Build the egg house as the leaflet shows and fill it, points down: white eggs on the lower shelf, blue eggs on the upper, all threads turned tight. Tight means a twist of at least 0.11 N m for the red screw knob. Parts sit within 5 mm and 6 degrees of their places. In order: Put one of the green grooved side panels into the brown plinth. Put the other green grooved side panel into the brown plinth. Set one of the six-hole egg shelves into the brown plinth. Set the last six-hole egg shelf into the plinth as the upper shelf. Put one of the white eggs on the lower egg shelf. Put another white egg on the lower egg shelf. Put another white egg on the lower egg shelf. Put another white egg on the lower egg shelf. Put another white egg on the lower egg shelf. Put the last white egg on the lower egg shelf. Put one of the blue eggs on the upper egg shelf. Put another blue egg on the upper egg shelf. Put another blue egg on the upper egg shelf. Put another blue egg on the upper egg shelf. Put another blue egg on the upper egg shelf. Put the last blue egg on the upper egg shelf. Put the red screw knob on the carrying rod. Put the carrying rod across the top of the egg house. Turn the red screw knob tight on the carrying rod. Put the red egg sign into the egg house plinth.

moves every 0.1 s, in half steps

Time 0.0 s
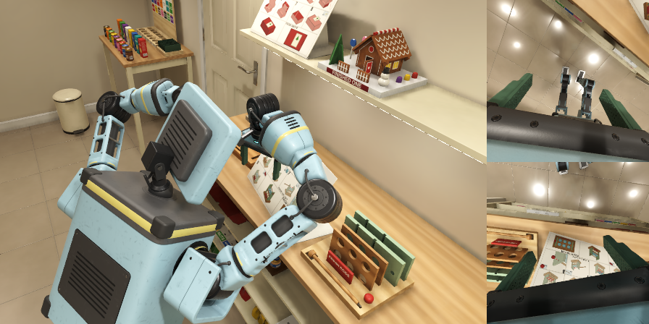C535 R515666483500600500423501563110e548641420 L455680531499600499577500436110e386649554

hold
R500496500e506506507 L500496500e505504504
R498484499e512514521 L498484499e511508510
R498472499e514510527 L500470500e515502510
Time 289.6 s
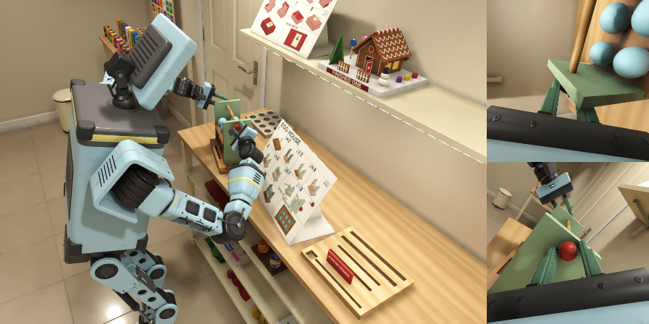C535 R496686589475500597548413512037e490710465 L484688643588543520458590491024e361654646

R500500500526500389500
R500500500526500389500
R500500500526500389500e499502502
R500500500525500391500
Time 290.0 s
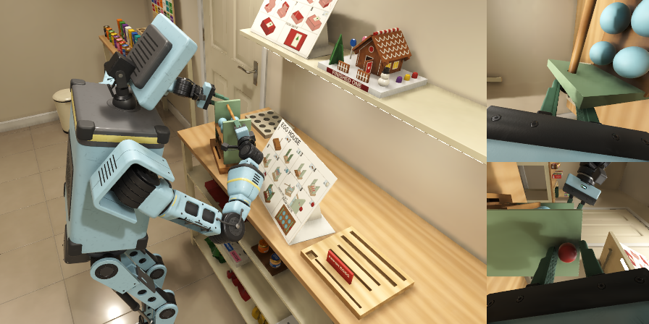C535 R496686589475499597468406491037e489711465 L484688643588543520458590490024e361654646

R502500501524500388500
R500500500524500388500
R500500500526500389500
R500500500526500389500
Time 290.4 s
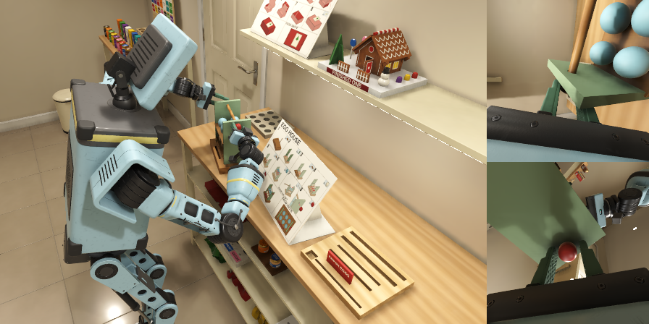C535 R496686589475499597410464476037e488712466 L484688643588543520458590490024e361654646

R500500500524500388500e501498498
R500500500524500388500
R500500500526500389500
R500502500525500391500
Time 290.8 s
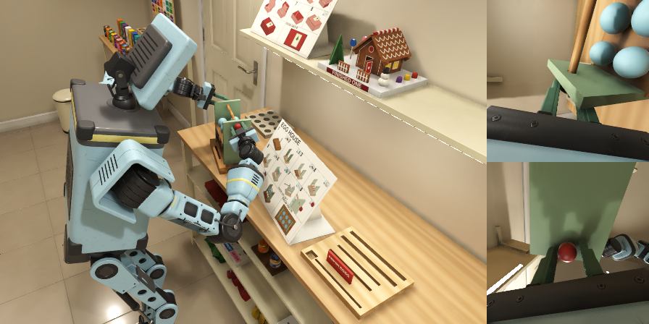C535 R496687589475500597415548478037e487712467 L484688643588543520458590490024e361654646

R500500500526500389500e501500498
R500500500526500389500
R500500500526500389500
R500500500526500389500
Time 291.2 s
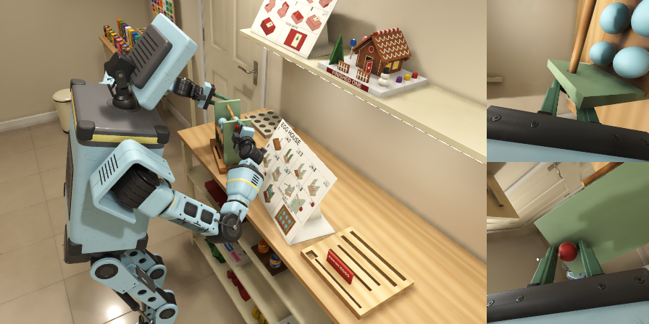C535 R496686589475499597480598496037e487713467 L484688643588543520458590490024e361654646

R500500500524502388500
R500500500523502397500
R500500500516500428500e503498497
R500500500508500466480
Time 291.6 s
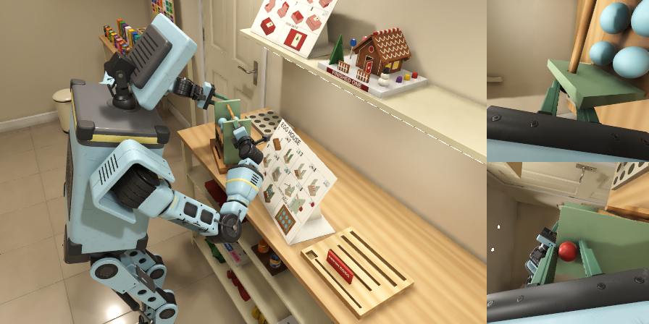C535 R496686589476500597542590511036e487713467 L484688643588543520458590490024e361654646

R500500500502500494500
R500500500497500518500
R500500500486500557500
R500500500479500593500
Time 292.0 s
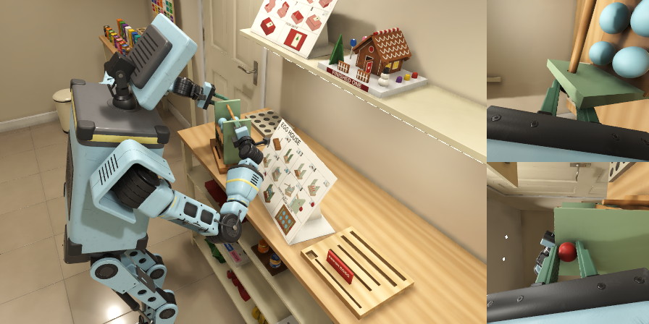C535 R496686589476500597516599504027e487713467 L484688643588543520458590490024e361654646

R500500500476500610500e503496497
R500500500475500613500
R500500500474498615500
R500500500475498613500
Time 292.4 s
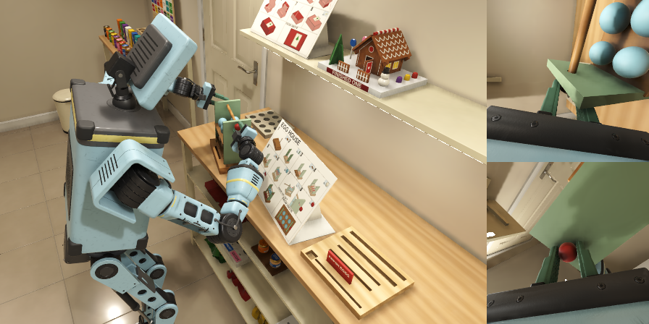C535 R496686589475499597437576485027e487712467 L484688643588543520458590490024e361654646

R500500500472500614500
R500500500473500613500
R500500500475500613500e506496496
R500500500474500615500
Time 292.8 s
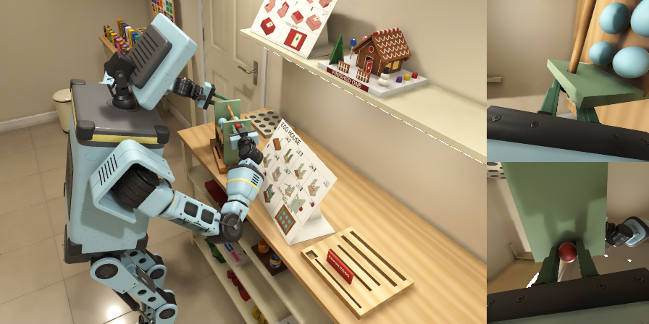C535 R496687589476499597403499476027e488712466 L484688643588543520458590490024e361654646

R500500500473498613500
R498500499475498613500
R498500499475500613500
R498500499474500615500
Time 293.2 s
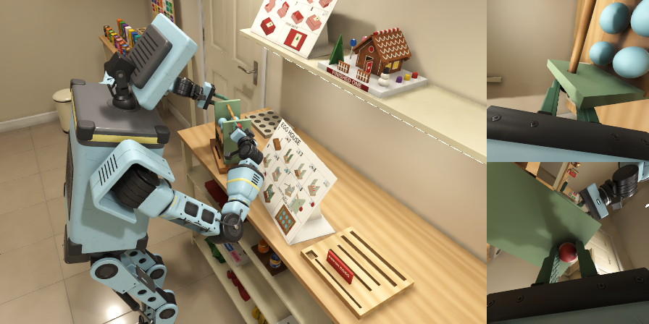C535 R496687589476499597431430482027e488712466 L484688643588543520458590490024e361654646

R500498500475500613500e509492495
R500500500475500613500 L500500500
R501500498475500613500
R500500500474498615500
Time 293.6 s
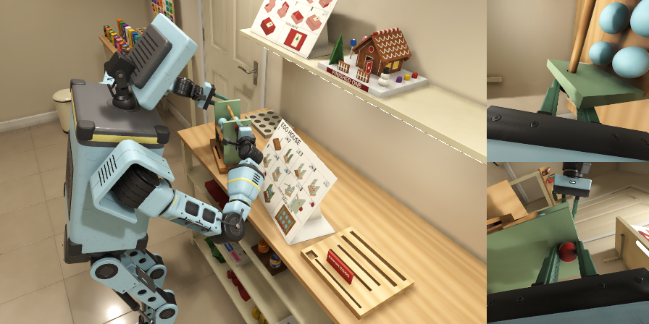C535 R496686589476499597519402504027e489711465 L484688643588543520458590490025e361654646

R500500500474498615500
R500500500475500613500e509492493
R500500500473500613500
R500500500473500613500
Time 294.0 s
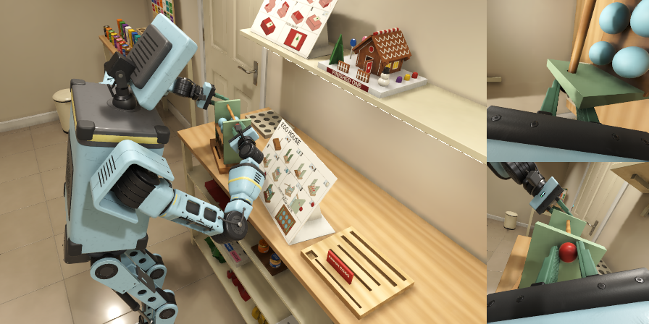C535 R496686589475499597579443520028e491709464 L484688643588543520458590490024e361654646

R502500501475500613500
R500500500475500613500
R500500500472500614500
R500500500475500607500e517484492
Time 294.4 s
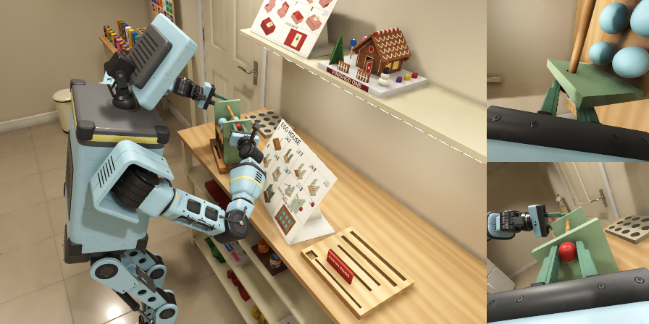C535 R496686589475500597594526524028e493707463 L484688643588543520458590490024e361654646

R500500500485500565500
R501500498494500524500
hold
hold
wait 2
